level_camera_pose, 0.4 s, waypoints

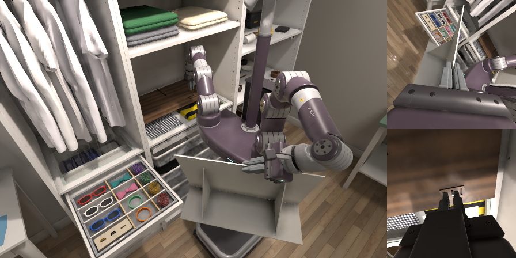R -46 816 1504, -1 100 10, 78 -5 62, 13. L 141 499 435, -63 65 42, 17 -41 90, 7. Base. Camera 959, -2 63 78, 100 4 0
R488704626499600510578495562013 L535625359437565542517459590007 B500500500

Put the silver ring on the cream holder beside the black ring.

R489704627499600509578495562013 L536624360437565542518459590000
